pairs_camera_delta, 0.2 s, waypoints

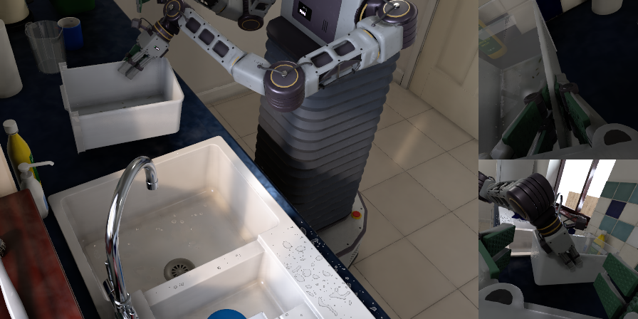R -251 -477 1579, 2 74 -67, -100 -2 -6, 112. L -335 -269 1519, -71 66 24, -35 -63 69, 6. Camera 1214, 5 -72 -69

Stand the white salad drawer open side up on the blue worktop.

R: position x=+0 y=+0 z=+0 rotation rx=+0.0 ry=-0.1 rz=+0.1 grip=+1 | L: position x=-7 y=+22 z=+38 rotation rx=-1.0 ry=+0.5 rz=+0.3 grip=-6
